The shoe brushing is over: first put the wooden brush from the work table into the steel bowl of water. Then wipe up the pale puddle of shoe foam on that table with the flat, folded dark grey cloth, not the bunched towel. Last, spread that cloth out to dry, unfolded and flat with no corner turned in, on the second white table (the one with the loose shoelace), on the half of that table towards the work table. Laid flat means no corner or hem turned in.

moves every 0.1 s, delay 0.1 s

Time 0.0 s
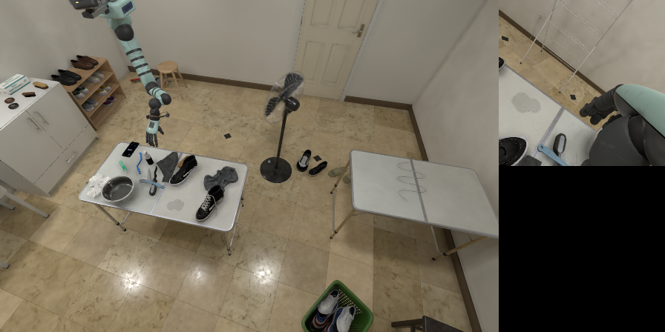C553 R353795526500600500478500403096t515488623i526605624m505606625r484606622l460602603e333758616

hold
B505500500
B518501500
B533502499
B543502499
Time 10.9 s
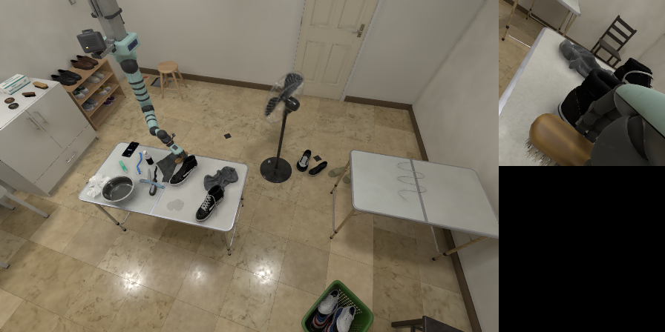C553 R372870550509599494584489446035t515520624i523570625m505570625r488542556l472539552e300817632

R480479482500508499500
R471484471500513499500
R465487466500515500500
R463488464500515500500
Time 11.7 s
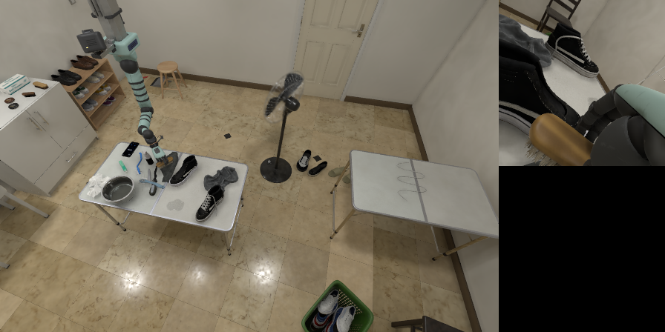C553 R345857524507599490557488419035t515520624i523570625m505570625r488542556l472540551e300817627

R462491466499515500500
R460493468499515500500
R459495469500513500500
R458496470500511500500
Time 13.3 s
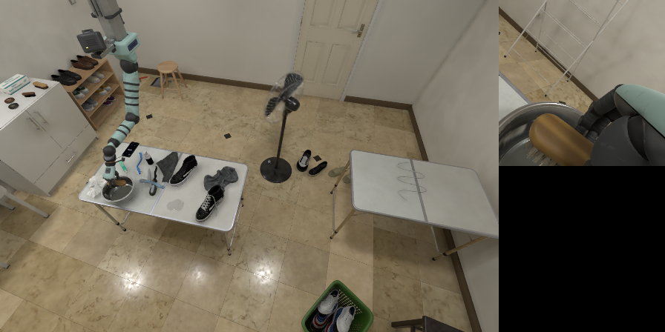C553 R270857476500599490495490401035t515520624i523570625m505570625r488543556l472540551e286804589

R492531496
R498534499
R501533500
R501529500
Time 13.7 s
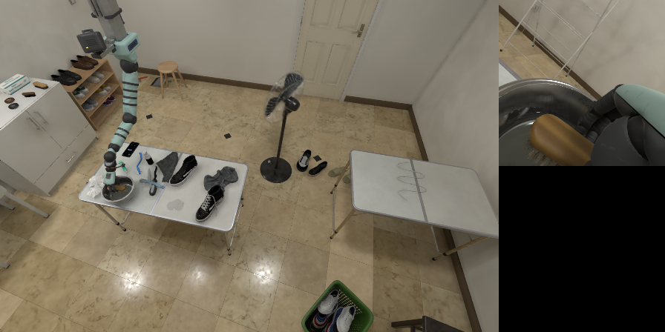C553 R266871474500599490494490401035t514520624i523570625m505570625r488543556l472541551e284801584

R501526500
R500524500
R500517500
R500507500
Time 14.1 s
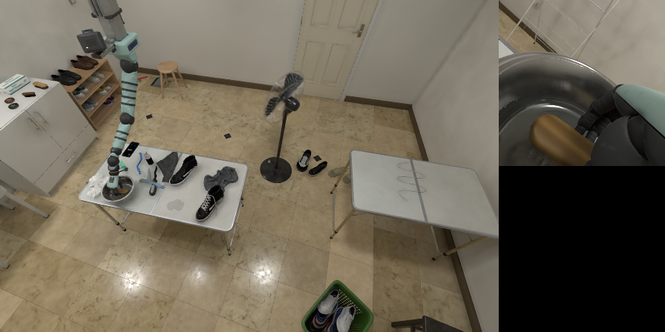C553 R266882474500599490494490401035t514520624i523570625m505570625r488543556l472541551e282797579

hold
hold
Rt502523495i499488497
Rt502516497i500494499m500494498r500499502l500499502
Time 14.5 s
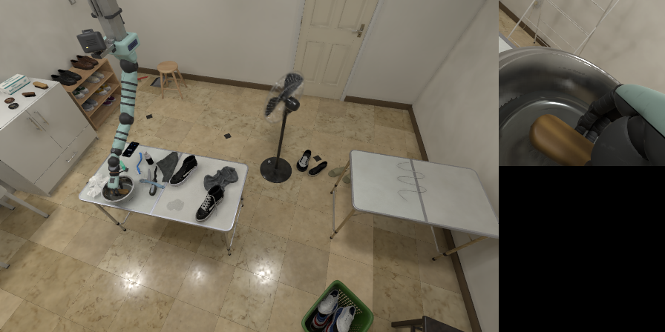C553 R266883474500599490494490401035t514520624i523570625m505570625r488543556l472541551e282796577

Rt501503500i500504500m500504500r500499505l501497505
Rt501494500i501511500m500511500r500498509l500499505
Rt501492500i501511500m500511500r500498507l501498506
Rt500491500m500508500r500499505l500499504
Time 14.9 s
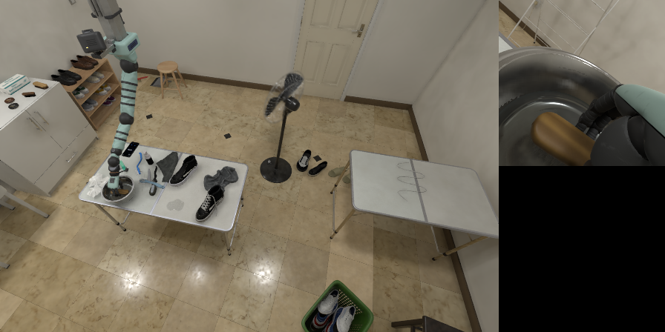C553 R267883474500599490494490401045t515518624i523577625m505577625r489541563l473539556e282796577

Rt500496500i500502500m500502500
Rr500500501l500500501
hold
hold
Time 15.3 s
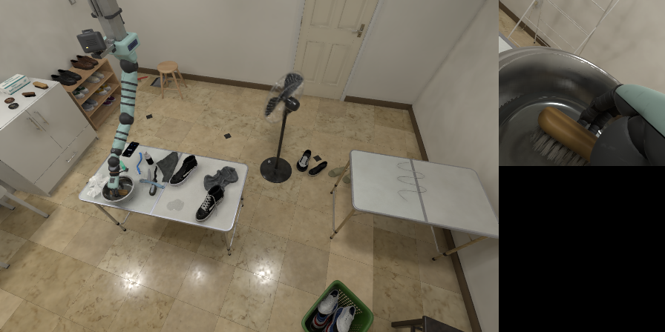C553 R267883474500599490494490401055t515512624i524582625m505582625r489540566l473537559e282796577

R500484500t500502500i500499500m500499500
R500468500t500501500i500499500
R500463501t500507500i500497500m500497500r500500499
R500464501t500501500i500499500m500499500r500499500
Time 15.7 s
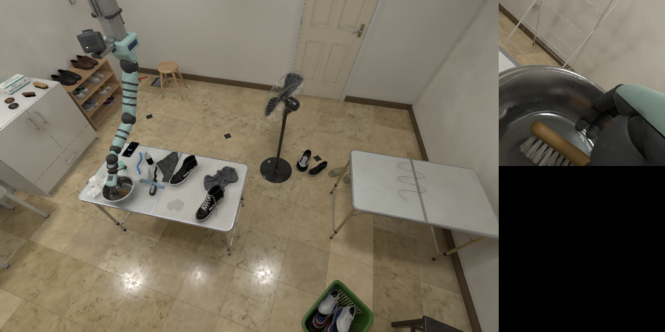C553 R267876474500599489494489401053t515513624i524581625m505581625r489540566l473537559e283799582

R501464504t500503500i500498500m500498500
R502465509500501500500t500510499i500494499m500494499r500500498l500500498
R504467517498504500500t500502500i500499500m500499500r500501500l500501500
R505468523497507501500t500498500l500500501
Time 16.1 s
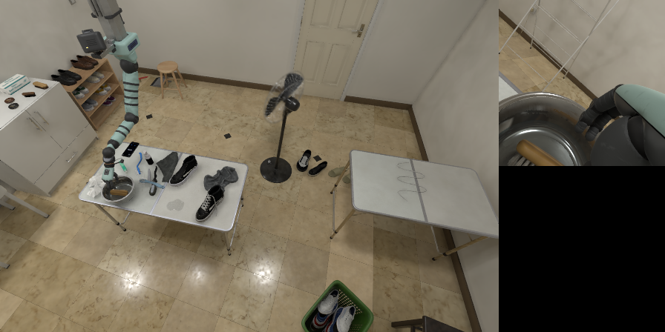C553 R267858477499599489492489401041t515521624i523576625m505576625r489540565l473537558e285804589

R507469529497508501500i500502500r500500501l500500501
R507471528496508500500
R504483518
R502495506
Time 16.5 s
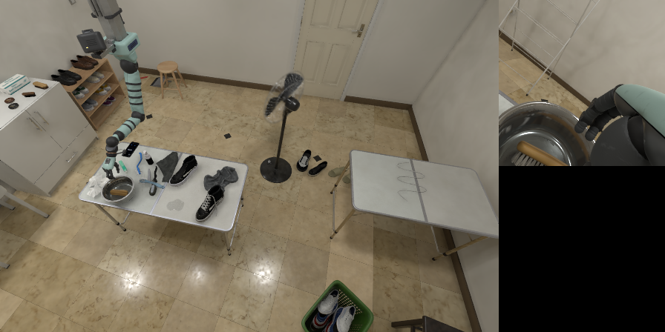C553 R269846487497599484482483403047t515516624i523578625m505578625r489540566l473538560e291811603

R500499498500501500500
R500500499
hold
hold
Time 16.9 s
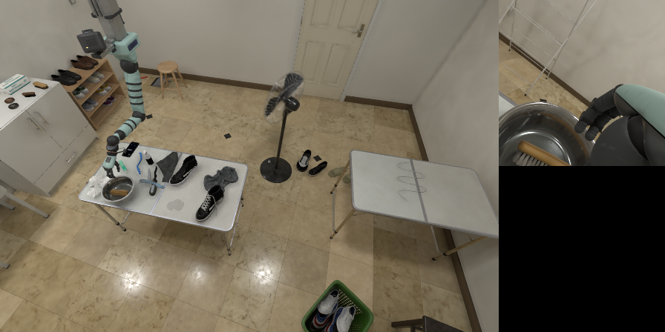C553 R270844489497599483480483403047t515516624i523578625m505578625r489540566l473538559e292812604

B500505500
B500514500
R502500500 B500525500
B500534500
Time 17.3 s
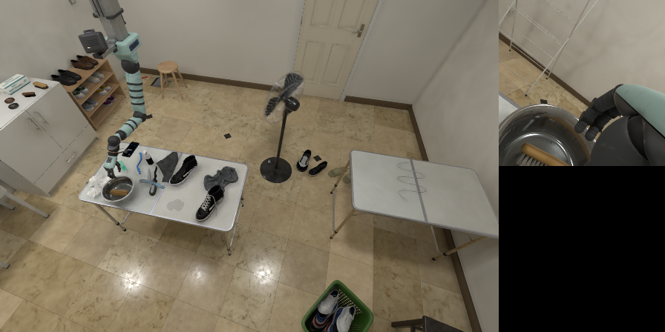C553 R274844488497599483480483403047t515516624i523578625m505578625r489540566l473538559e294811603

B500542500
B500550500
B500556499
B499561499
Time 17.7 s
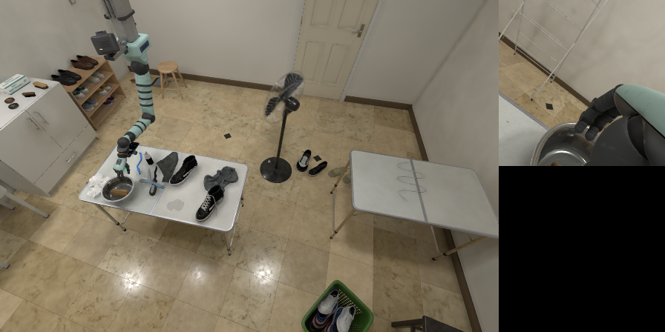C553 R293844484497599483480483403047t515516624i523578625m505578625r489540566l473538559e312812599

B499565500
B500567500
B500567500
B500566500
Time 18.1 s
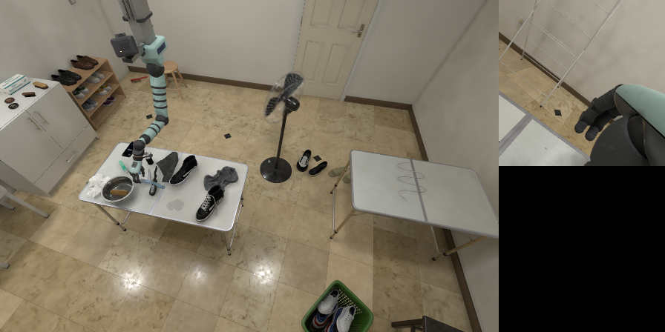C553 R318844478497599483480483403047t515516624i523578625m505578625r489540566l473538559e339812593

B500563500
B500559499
B500554499
B500548500
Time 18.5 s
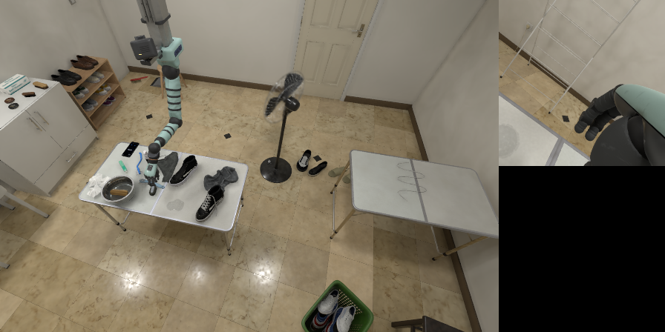C553 R348844471497599483480483404047t515516624i523578625m505578625r489540566l473538559e367812587

B499540500
B499531500
B500521500
B500512500
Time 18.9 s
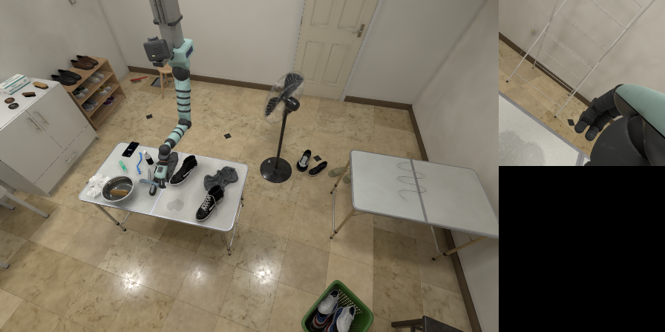C553 R363844468497599483480483403047t515516624i523578625m505578625r489540566l473538559e385812583

hold
hold
hold
hold
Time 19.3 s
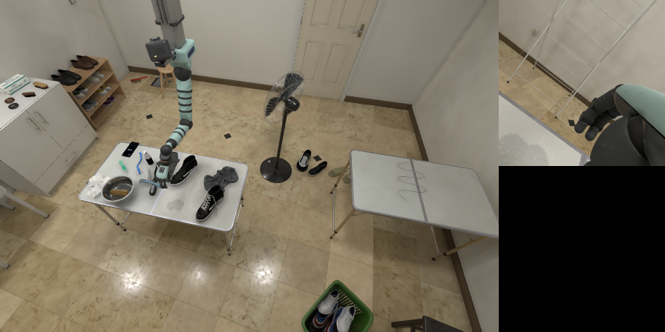C553 R365844467497599483480483404047t515516624i523578625m505578625r489540566l473538559e387812582

hold
R492502519501501500500
R485503538502503500500
R482506547503503499500
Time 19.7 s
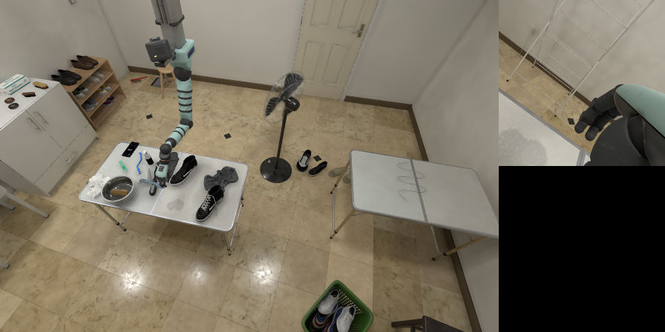C553 R363845472497599484479484404047t515516624i523578625m505578625r489540566l473538559e387812585

R483505544502503499500
R483504543502503500500
R485505545503503499500
R485505545503503499500
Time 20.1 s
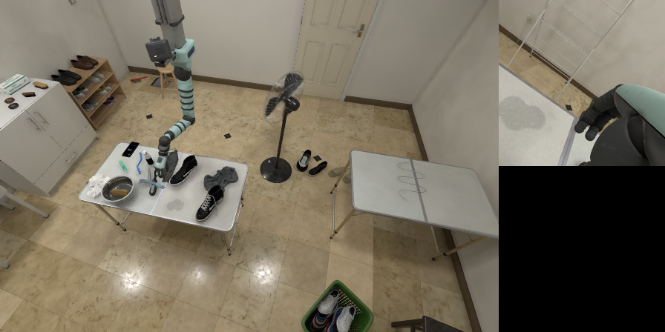C553 R356847493497599487474487404047t515516624i523578625m505578625r489540566l473538559e389816600

R486506545503503499500
R489507545504503499500
R490508545504504499500
R492509545504504499500
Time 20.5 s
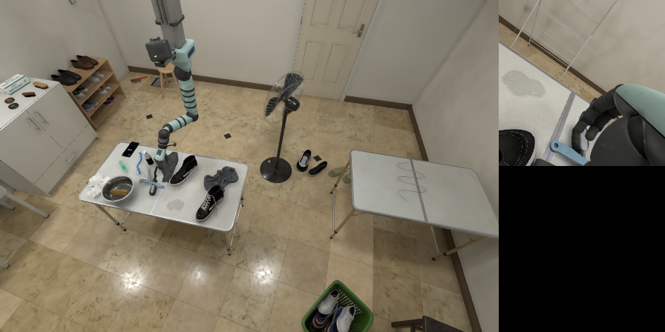C553 R350849513498600492469492405047t515516624i523578625m505578625r489540566l473538559e394817611

R493509546505503498500
R493508546505503498500
R493508542504504499500
R497506526503502499500
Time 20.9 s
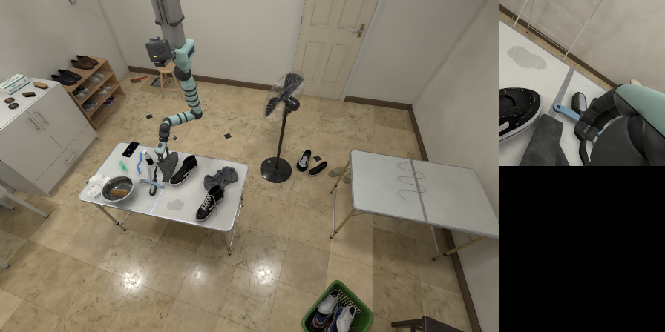C553 R347853534499600498464498407047t515516624i523578625m505578625r489540566l473538559e402816618

R499502508
hold
hold
R500501500
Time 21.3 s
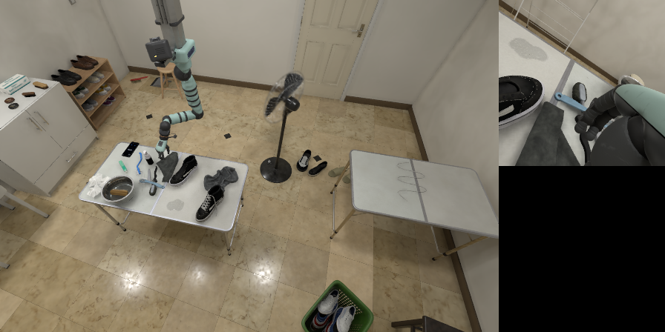C553 R347854538500600500463500407047t515516624i523578625m505578625r489540566l473538559e404816618

R500505500e500505500
R500513500e500513500
R501521500e501519501
R500525500e503521503
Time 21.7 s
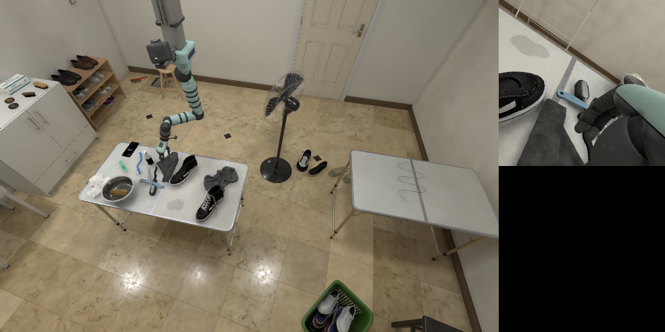C553 R347857538500600500463500407047t515516624i523578625m505578625r489540566l473538559e404819618

R500525500e503520503
R500522500e502519502
R500519500e501519501
R501514500e498520498
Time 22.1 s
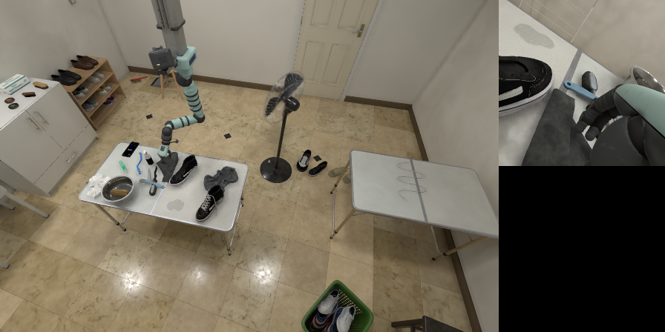C553 R347869538500600500463500407047t515516624i523578625m505578625r489540566l473538559e405828619

Re496515497
R499501499
hold
hold
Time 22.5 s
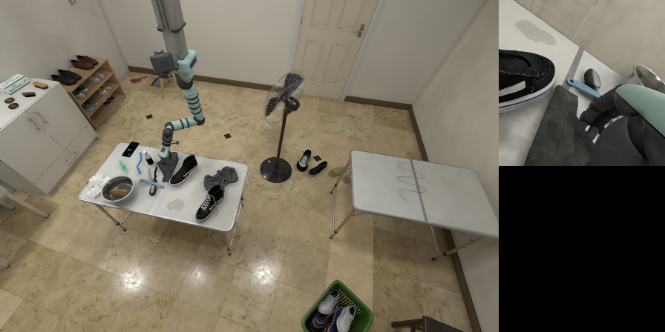C553 R347871538500600500463500407047t515516624i523578625m505578625r489540566l473538559e404834618

hold
R501515500
R501530501500501500500
R502532503
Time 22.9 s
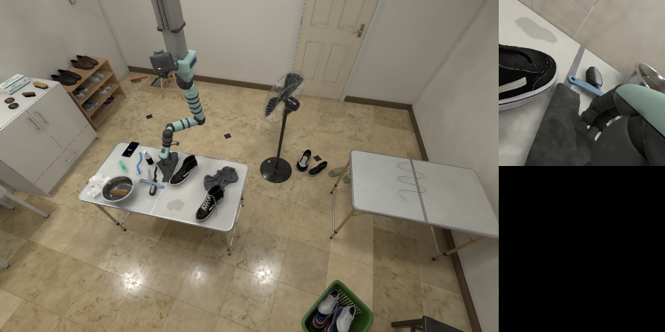C553 R347876538501600500463500407047t515516624i523578625m505578625r489540566l473538559e405833619

R500524501
R499519500
R500517500
R501512501
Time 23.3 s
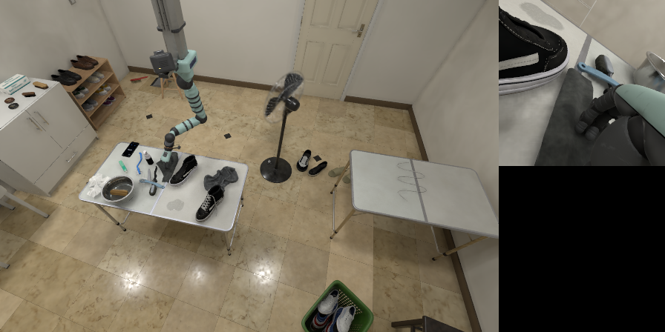C553 R347886538501600500462500407047t515516624i523578625m505578625r489540566l473538559e408833623

hold
hold
Ri500501501
R501503501t500503501i500498501m500498501
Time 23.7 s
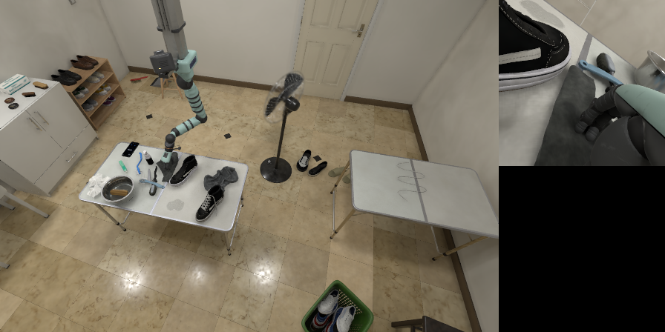C553 R347887538500600499462499407047t515516624i523577625m505577625r489540566l473538559e409832624

Rt500505500i500496500m500496500
Rt500505500i500495500
Rt500505500i500495500m500495500
Rt500504500i500495500
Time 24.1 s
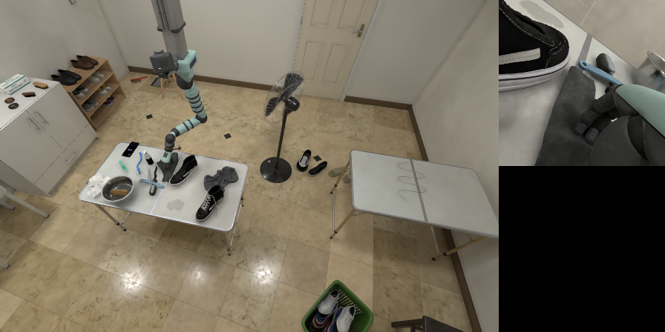C553 R347887538500600499462499407040t515520624i523574625m505574625r489540566l473538559e409832624

Rt500504500i500495500m500496501
Rt500505500i500495500m500496501
Rt500505500i500495500m500496500
Rt500505500i499495500m500495500
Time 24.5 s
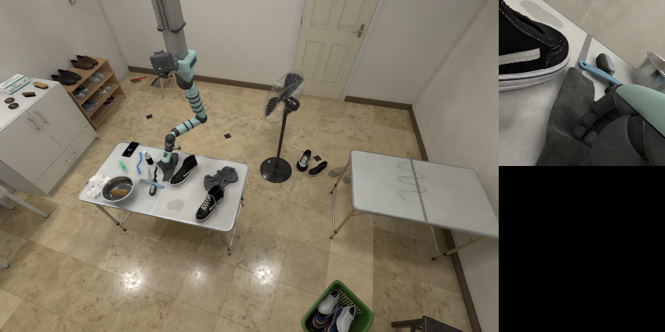C553 R347887538500600499462499407031t515524625i522569625m505569625r489540566l473538559e409832624

Rt500505500i499494500m500495500
Rt500505500i499494500m500495500
Rt500505500i499494500m500495500
Rt500505500i499494500m500496501
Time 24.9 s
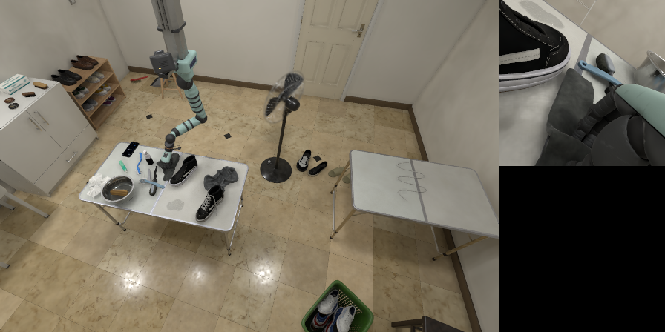C553 R347887538500600499462499407020t515529625i522563626m505564625r489540566l473538559e409832624

Rt500506500i499494500m500496501
Rt500506499i499493499m500495500
Rt501507499i499493499m500494499
Rt501508499i499493499m500494499
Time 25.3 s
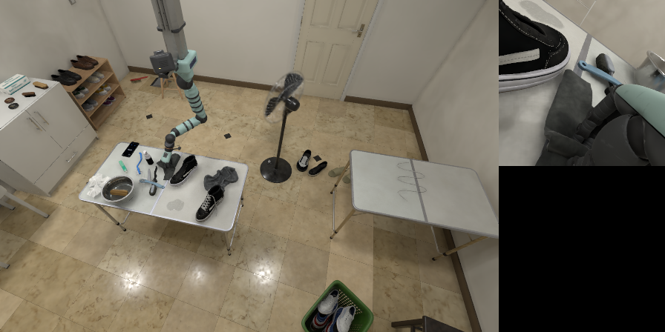C553 R347887538500600499462499407010t514533625i521557626m505559625r489540566l473538559e409832623

Rt501502499i500496500m500495500
Rt501506498i500496498m500498499
Rt502521493i499489496m500492496r500500498l500500499
Rt504534486i499483493m500487493r500500497l500500497
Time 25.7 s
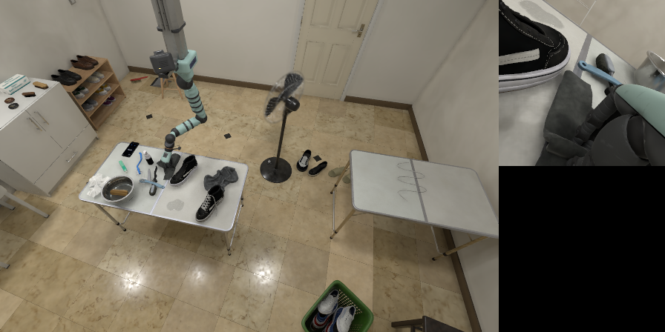C553 R347887538500600499462499407009t514532625i521555626m505556626r489540566l473538559e409832623

Rt505539481i498480491m500484491r500500497
Rr500500497l500500498
Rt506537482r500500497l500500498
Rr500500497l500500498
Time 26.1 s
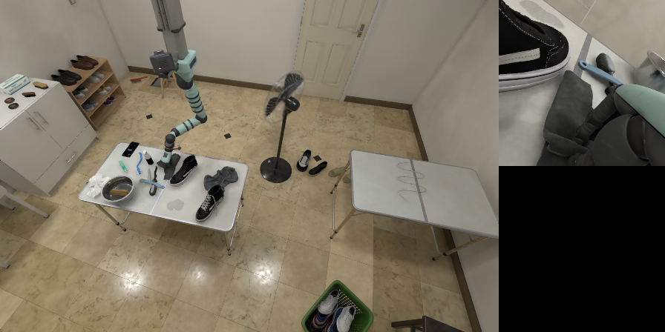C553 R347887538500600499462499407004t514535625i521554626m505555624r489540562l473538556e409832623

Rr500501497l500500498
Rr500501497l500501498
R501498501l500501498
R501482498499502500500r500501498l500501498
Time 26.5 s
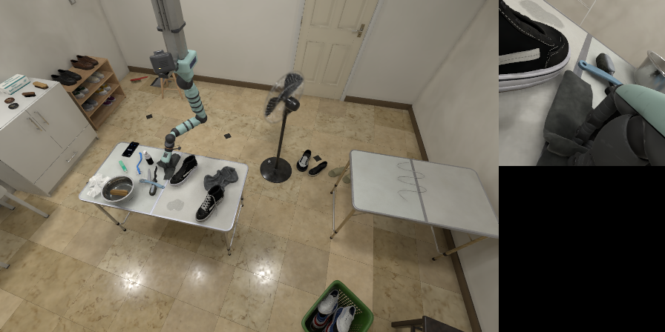C553 R347887538500600499462499407004t514535625i521554626m505555625r488541558l473538554e409832623

R500468495498504501500l500501498
R499461494498504501500r500501499
R498460491497503501500r500501499l500501499
R497461486497503502500
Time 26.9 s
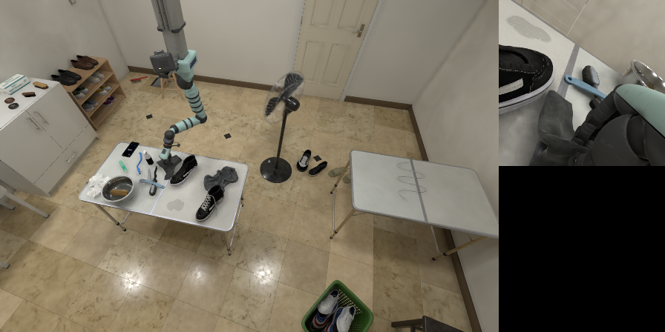C553 R346873536498600497457496410004t514536625i521554626m505555625r488542556l472539551e408833623

R496462479496502502500
R495462471495501502500t506537482
R494463466494501503500
R497466464494501503500
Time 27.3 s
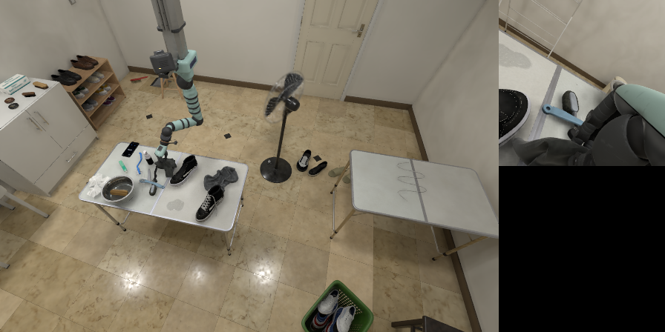C553 R345858527495599491455490411004t514536625i521554626m505555625r488543556l472540551e401834618

R500470463494500503500m500484491
R503475461495498502500
R507483459497496501500
R512491455498495501500
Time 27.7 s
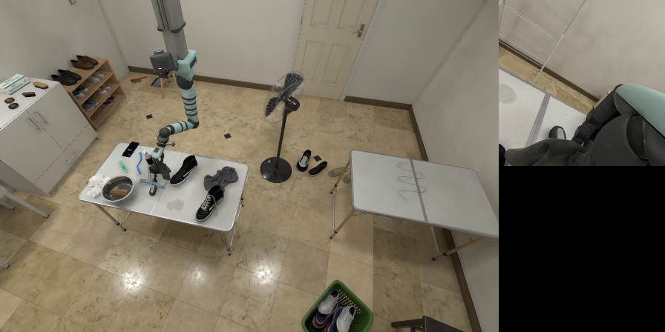C553 R345844508492598482457480412004t514536625i521554626m505556625r488543556l472540551e393834609

R516497453499493501500
R519500453500492500500
R518501452499493500500
R520502451499493500500
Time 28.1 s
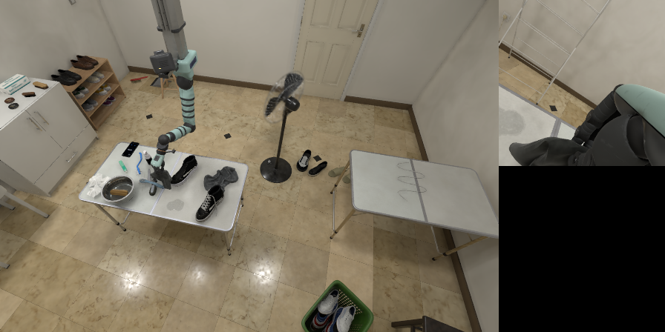C553 R352842487493598481466480408004t514536625i521555626m505556625r488543556l472540551e388832595

R521503452500493500500
R520504453500492500500
R520507456499493500500
R519513461499495500500
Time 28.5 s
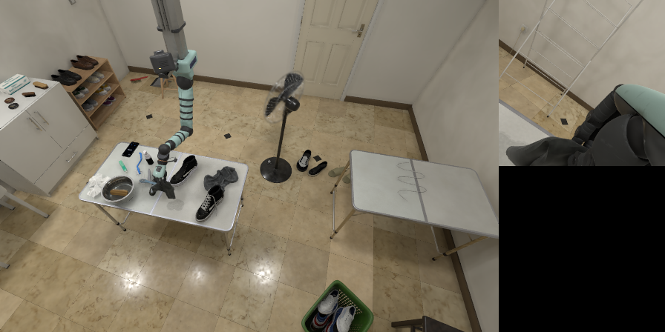C553 R360844468495598481476480405004t515536625i521555626m505556625r488543556l472540551e386828580

R519519465499497500500
R519524470
R518528474
R517531478
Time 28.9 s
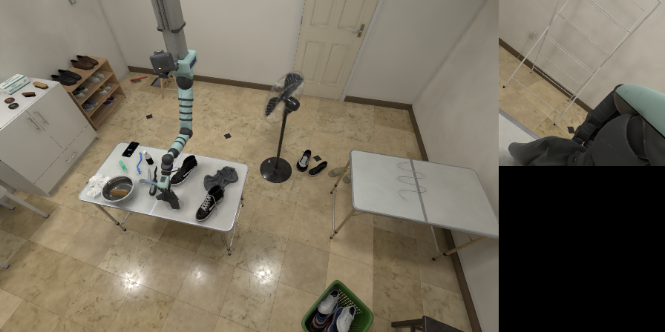C553 R369853451496598480480480404004t515536625i521555626m505555625r488543556l472540551e387823569

R515531481
R511531486
R506530491
R503528496
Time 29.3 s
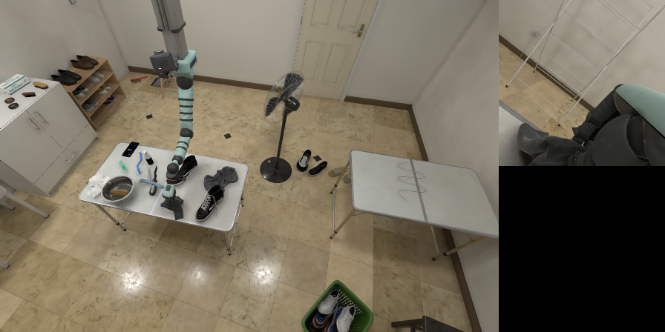C553 R375866443496598480480480404004t515536625i521555626m505555625r488543556l472540551e390820563

R501527499
R500527501
R499526501
R500526500
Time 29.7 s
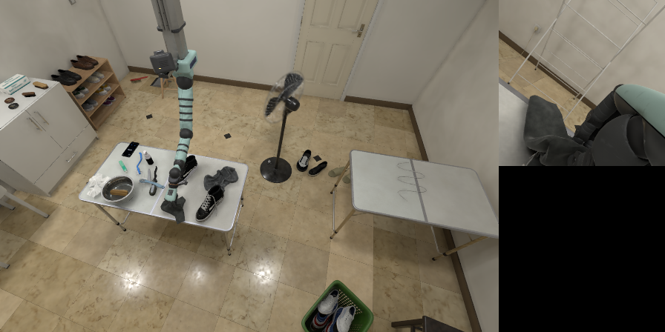C553 R375878442496598480480479404004t515536625i521555626m505556625r488543556l472540551e390818560

R500522500
R500512501
hold
hold
